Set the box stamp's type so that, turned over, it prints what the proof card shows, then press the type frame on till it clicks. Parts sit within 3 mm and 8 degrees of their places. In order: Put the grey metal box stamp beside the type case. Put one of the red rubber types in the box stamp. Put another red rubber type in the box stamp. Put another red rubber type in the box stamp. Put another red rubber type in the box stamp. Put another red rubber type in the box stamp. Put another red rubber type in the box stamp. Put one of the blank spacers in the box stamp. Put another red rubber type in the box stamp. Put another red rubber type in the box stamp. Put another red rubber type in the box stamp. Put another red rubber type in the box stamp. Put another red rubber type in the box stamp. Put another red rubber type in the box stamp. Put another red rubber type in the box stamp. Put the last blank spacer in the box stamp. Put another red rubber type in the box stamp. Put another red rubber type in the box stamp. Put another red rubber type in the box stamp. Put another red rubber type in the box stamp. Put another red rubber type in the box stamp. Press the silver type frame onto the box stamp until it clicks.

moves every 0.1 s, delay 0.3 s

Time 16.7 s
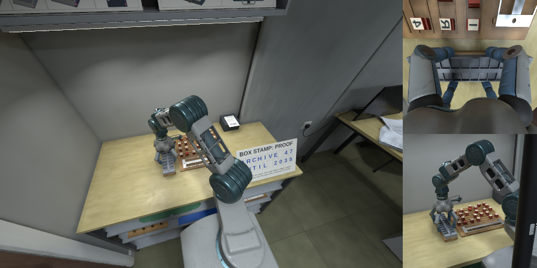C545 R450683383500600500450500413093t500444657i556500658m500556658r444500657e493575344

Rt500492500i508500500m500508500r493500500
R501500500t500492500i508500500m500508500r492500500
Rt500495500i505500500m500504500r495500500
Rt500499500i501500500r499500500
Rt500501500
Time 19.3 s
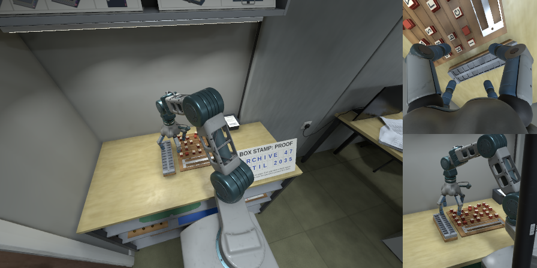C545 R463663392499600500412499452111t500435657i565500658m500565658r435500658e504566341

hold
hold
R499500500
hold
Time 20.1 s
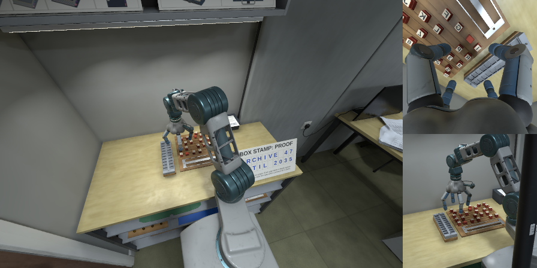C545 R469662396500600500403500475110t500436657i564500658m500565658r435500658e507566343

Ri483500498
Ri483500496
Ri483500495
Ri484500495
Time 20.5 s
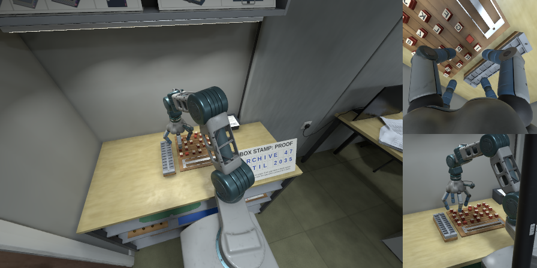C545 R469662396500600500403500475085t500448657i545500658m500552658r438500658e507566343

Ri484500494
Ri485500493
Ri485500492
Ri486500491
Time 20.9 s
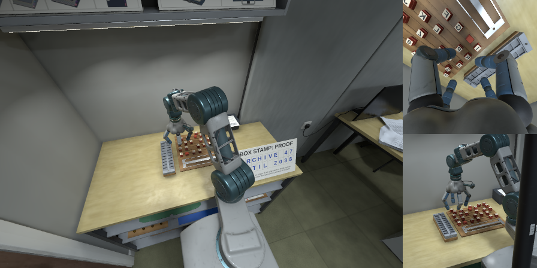C545 R469662396500600500403500475084t500448657i526500653m500552658r438500658e507566343

Ri486500491
R501500501500501500500i487500490
R504500504500505500500i488500489
R509500508500512500500i488500489
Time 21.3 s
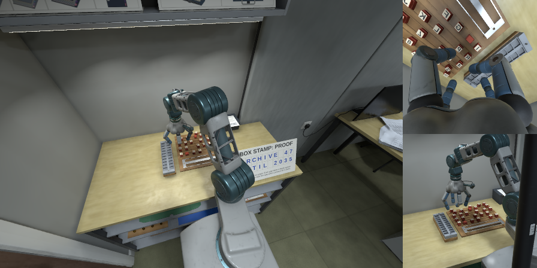C545 R469662396500600500403500475084t500448657i508500644m500552658r438500658e507566343

R518500516500524500500i489500488
R526500522500534500500i490500488
R530500526500539500500i491500487
R528500525500538500500i492500487
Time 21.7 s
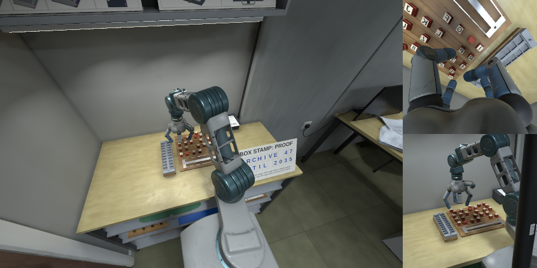C545 R472662398500600500401500487084t500448657i493500632m500552658r438500658e508566344

R521500519500529500500i492500487
R513499512500518500500i493500486
R507499505501509500500i495500487
R502500502i497500489
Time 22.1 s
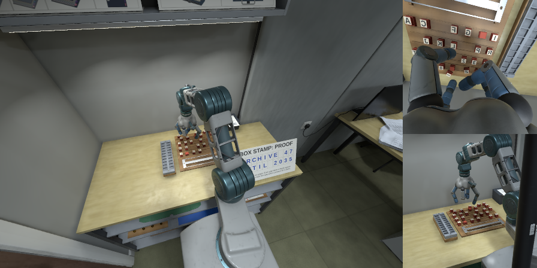C545 R483662408500600500408500540084t500448657i483500616m500551658r438500658e511568348

Ri499500492
hold
hold
Rt500516502m500490501r515500500
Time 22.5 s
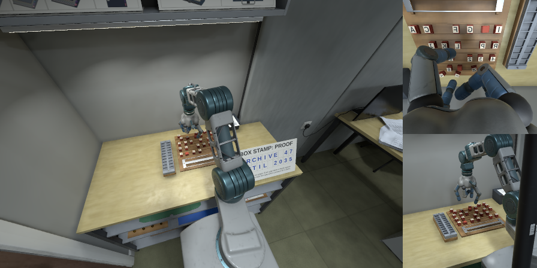C545 R486662411500600500414500551084t500448657i477500602m500551658r438500658e513568350

Rt500513503m500493502r506500503
Rt500514502m500493502r516500499
Rt500517499m500492501r517500497
Rt500519498m500491501r517500498
Rt500514498m500490500r517500496
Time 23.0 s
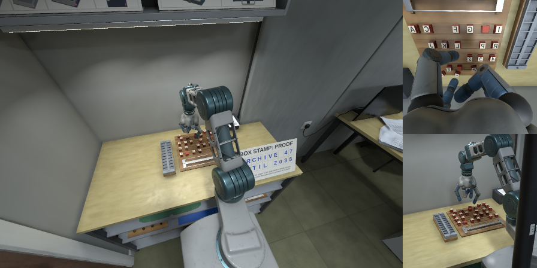C545 R486662411500600500414500551068t500459659i477500599m500546659r446500658e513568350

Rm500489499r516500495
Rm500488498r516500494
Rm500488498r516500493
Rm500490499r515500493
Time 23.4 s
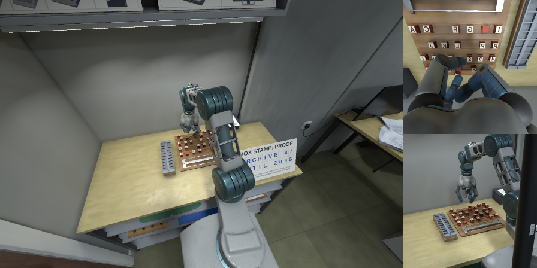C545 R486662411500600500414500551039t500478658i477500599m500537660r463500656e513568350

Rm500494499r515500492
Rr514500492
Rr512500492
R503500499500502500500r511500493
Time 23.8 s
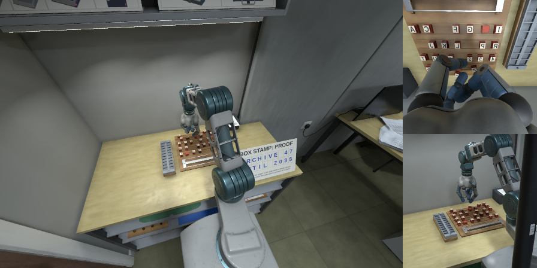C545 R486662411500600500414500551024t500480658i477500599m500523658r483500649e513568350

R509500498500505500500r510500494
R520500496500510500500r510500494
R533500494500517500500r509500494
R547501491499524500500r509500494
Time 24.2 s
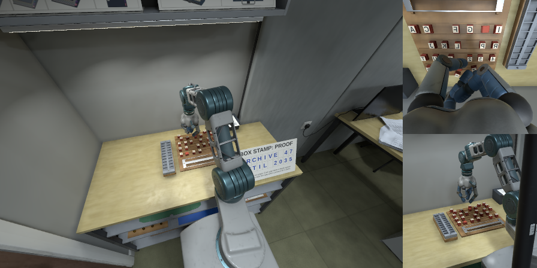C545 R486662410500600500414500551021t500480658i477500599m500521658r498500640e513568350

R558504489499530500500r509500494
R562512488500532500500r509500493
R559520489500531500500r507500494
R548525491500526500500r505500495
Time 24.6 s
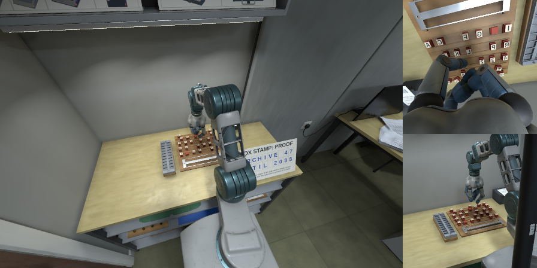C545 R499663408500600500428500570021t500480658i477500599m500521658r509500633e520565347

R535527493500519500500
R522524495500511499500
R510517497500505499500
R504510499
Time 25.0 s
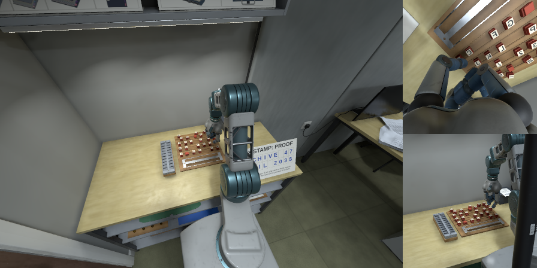C545 R523670404500600500465500594021t500480658i477500597m500521658r515500629e531563346

hold
R500501500
hold
hold
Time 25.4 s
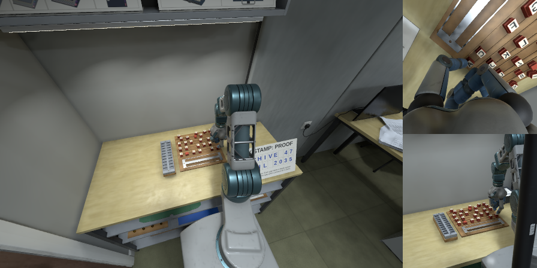C545 R529678402500600500475500597021t500480658i477500597m500521658r515500629e533565349

R500506500
R500512500
R500513500
R500510500
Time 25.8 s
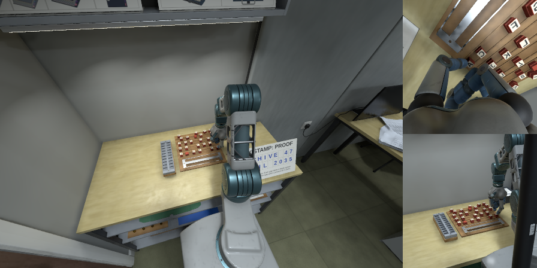C545 R529678402500600500475500597021t500480658i477500597m500521658r515500629e533565349

R500506500
hold
hold
hold
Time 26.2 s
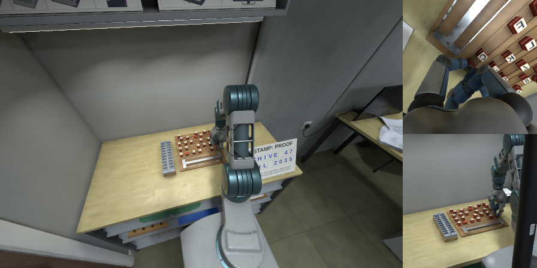C545 R529683402500600500475500597021t500480658i477500597m500521658r515500629e533567352

Rt500504500m500495500
hold
hold
Rt500503499
Rt500504498m500496498
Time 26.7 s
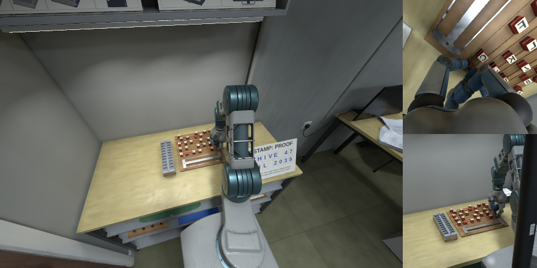C545 R529684402500600500475500597017t500482658i477500597m500519658r515500629e533567352

Rt500505498m500495498
Rt500505498m500493497
Rm500492496
Rm500491496
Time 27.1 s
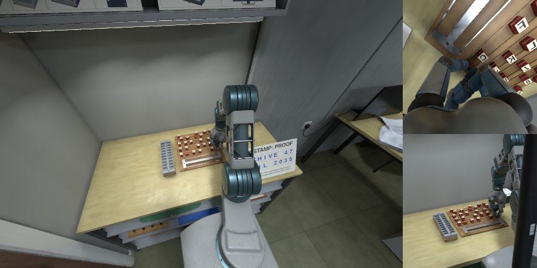C545 R529684402500600500475500597014t500484658i477500597m500517658r515500629e533567352

Rm500490495
hold
hold
R500495500
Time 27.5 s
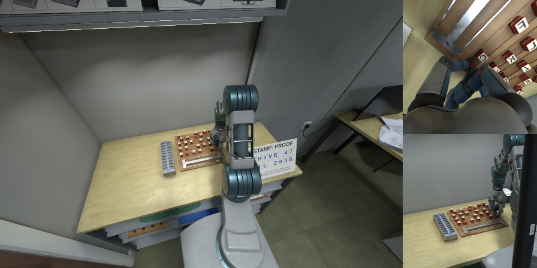C545 R529684402500600500475500597013t500484658i477500597m500517658r515500629e533567352

R500489500
R499482500
R497477500500501500500
R488478500500506500500
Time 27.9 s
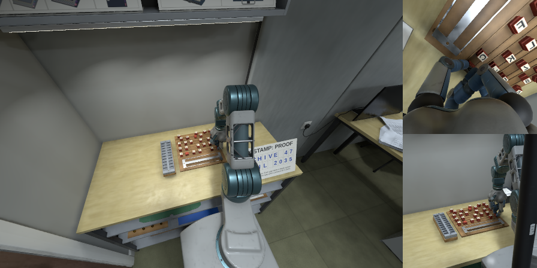C545 R529682402500600500475500597013t500484658i477500597m500516657r515500629e533567351

R477482500500512499500
R461490501500519499500
R447496502501525498500
R436500502501531498500
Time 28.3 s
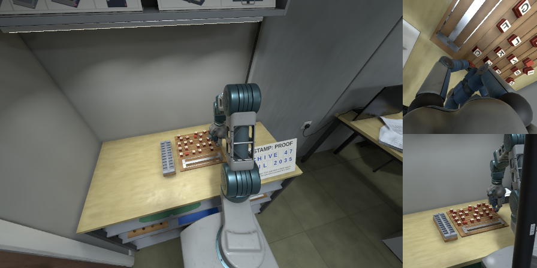C545 R526674402500600500481500598013t500484658i477500597m500516657r515500629e532563347

R429500503502535498500
R426500502502537498500
R425500502503537497500
R426500502503537498500
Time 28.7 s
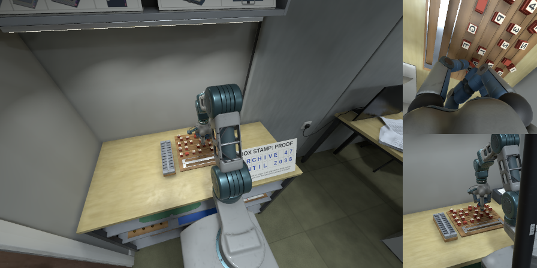C545 R503672403503600501520498598013t500484658i477500597m500516657r515500629e519564346

R426500502504537498500
R429500502505536498500
R432500501505534498500
R443500501504528499500
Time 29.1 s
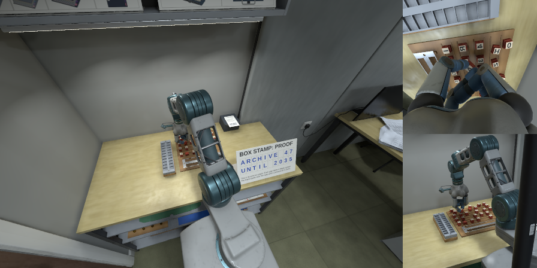C545 R472672404508600501567494574013t500484658i477500597m500516657r515500629e497570347

R456501501503522500500
R473502502503514500500
R485504501502507500500
R494503500501503500500
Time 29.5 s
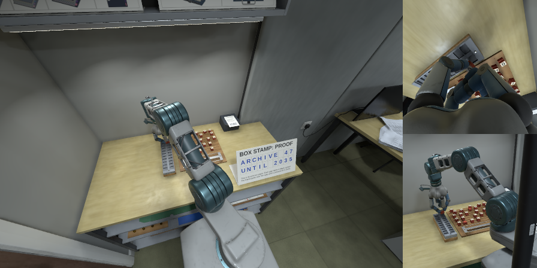C545 R446672404512599502592488536013t500484658i477500597m500516657r515500629e478582347

hold
hold
hold
R501505501
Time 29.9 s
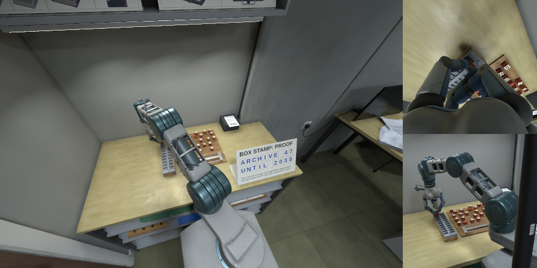C545 R439673404512599503596487526013t500484658i477500597m500516657r515500629e472588347

R500510501500500499500
R499511500
R497509500
R500506500499500505500
R503504501498500510500
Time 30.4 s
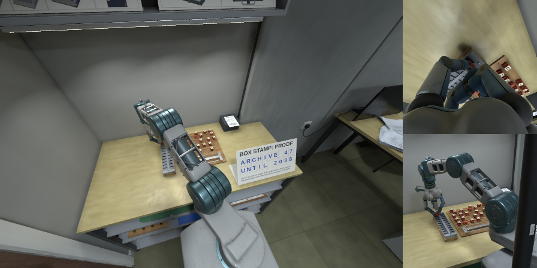C545 R440675405513599503596487526013t500484658i477500597m500516657r515500629e471589347

R504501501498500508500t500500499m500499500
R501500500
Rt500502499
R501500500500500501500t500503499m500498499
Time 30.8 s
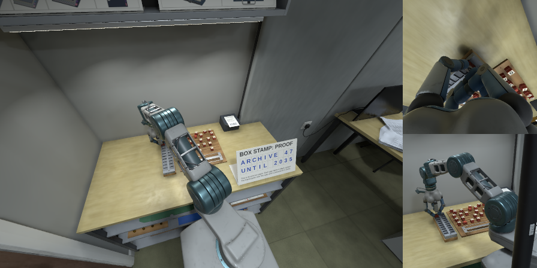C545 R439678405507600502596493526013t500484658i477500597m500516657r515500629e474588349

Rt500504499m500496498
Rt500504499m500495497
hold
Rt500492499m500500501
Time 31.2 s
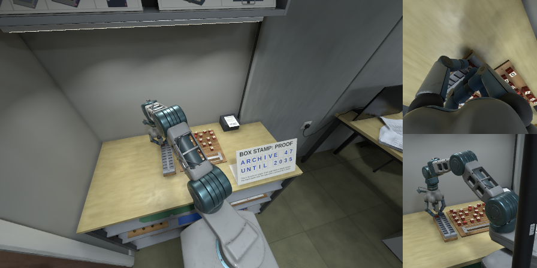C545 R439678405504600501596496526015t500483657i477500597m500517658r515500629e475586349

Rt500489499
Rt500490497
Rt500497500
Rt500504501m500500499
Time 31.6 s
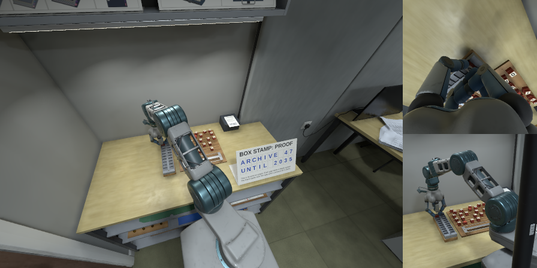C545 R440678405504600501596496526015t500483657i477500597m500517658r515500629e476586349

hold
Rt500504500
Rt500502500
Rm500501499
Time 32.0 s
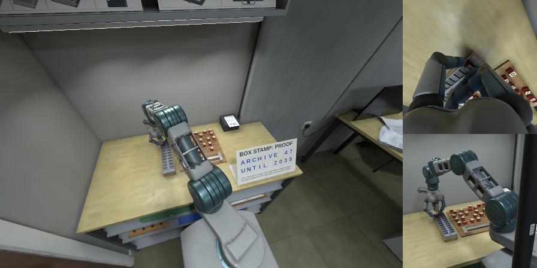C545 R440678405503600501596496526023t500475657i477500597m500518659r515500629e476586349

Rm500502500
Rm500502500
Rt500501500
hold
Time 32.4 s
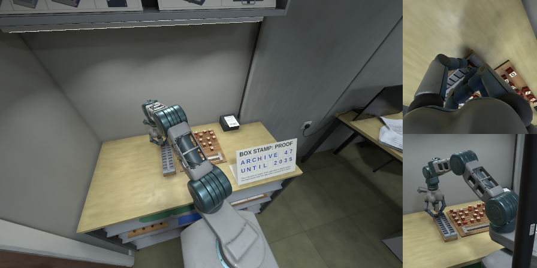C545 R440678405503600501596496526019t500479657i477500597m500518658r515500629e476586349

R500499500
R500495500
R500491500
R501490500500498500500
R504492499500494500500
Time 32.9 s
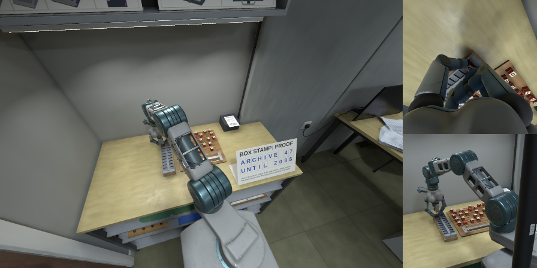C545 R440678405504600501596496526020t500480657i477500597m500519658r515500629e476586349

R510496498499485500500
R517498497499475500500
R525500495498463500500
R531500493498454501500
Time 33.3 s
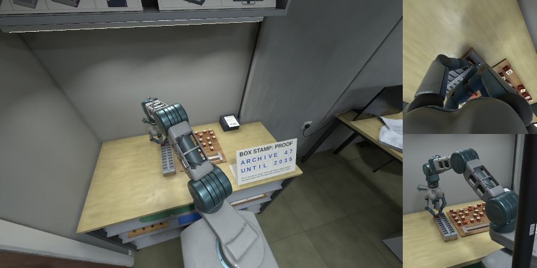C545 R441674404503600501594496533020t500480657i477500597m500519658r515500629e477584348

R534500492498449501500
R535499492498447501500
R533499492499449501500
R531500493499453501500
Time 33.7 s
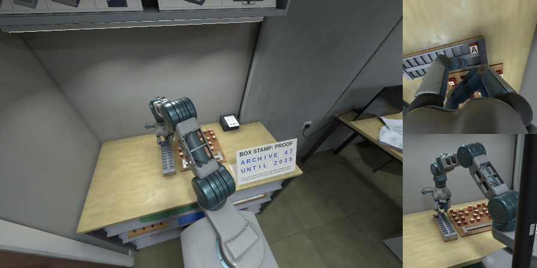C545 R452674402502600501562498578020t500480657i477500597m500519658r515500629e484578348

R524503495499462500500
R517506496499473500500
R509509498499485500500
R505510499500494500500
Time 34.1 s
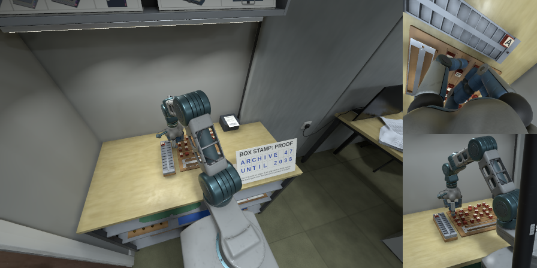C545 R465674399500600501496499600020t500480657i477500597m500520658r515500629e495571347

R501507500500498500500
hold
hold
R500506500
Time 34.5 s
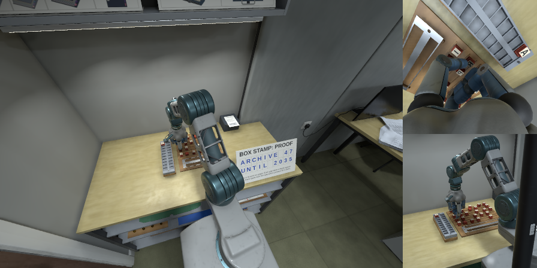C545 R469678398500600500476500597020t500480657i477500597m500520658r515500629e498570347

R500512500
R500514500
R500511500
R500506500
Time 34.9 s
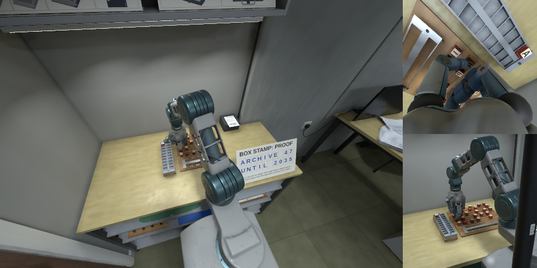C545 R468680398500600500476500597020t500480657i477500597m500520658r515500629e498571348

hold
hold
hold
Rt500504500m500496499
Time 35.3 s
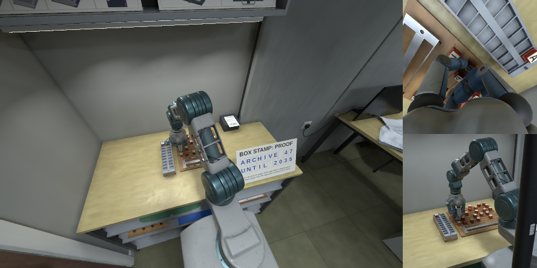C545 R468684398500600500476500597020t500480657i477500597m500520658r515500629e497573350

hold
Rm500497500
Rt500503500m500497500
Rt500504500m500496500
Rt500504500m500494499
Rt500505499m500493498
Rt500505498m500492497
Rt500505496m500491495
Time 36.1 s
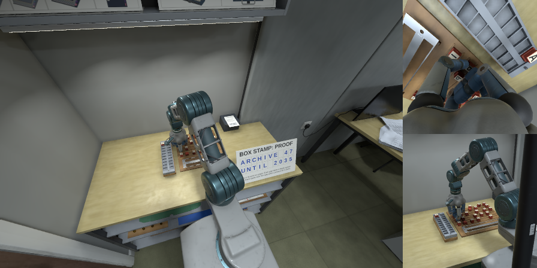C545 R468684398500600500476500597014t500484658i477500597m500517659r515500629e497573350

hold
hold
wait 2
R500495500
R500489500
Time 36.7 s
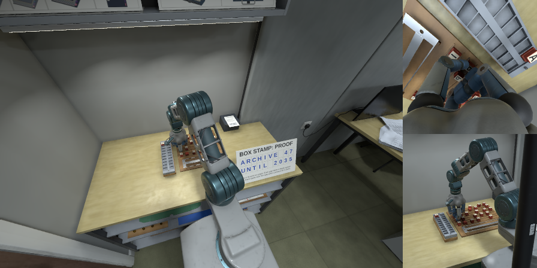C545 R468684398500600500476500597013t500484657i477500597m500516658r515500629e497573350

R500481500500501500500
R499476500500503499500
R494477500500509499500
R488483500500518499500
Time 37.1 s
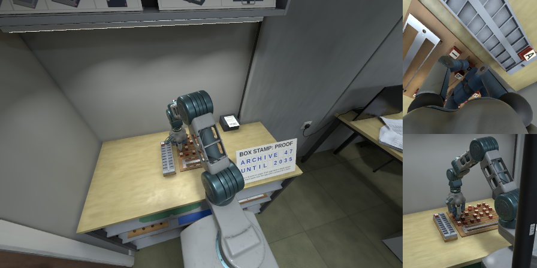C545 R468681398500600500476500597013t500484657i477500597m500516658r515500629e497572349

R480491501501530498500
R474497502502541497500
R470500501503548496500
R468500501504551496500
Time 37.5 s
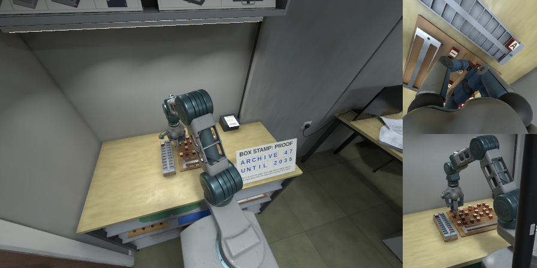C545 R465672399501600500495500600013t500484657i477500597m500516658r515500629e497569346

R467500501505552497500
R468500502505550498500
R473500502505543498500
R479501501505534498500
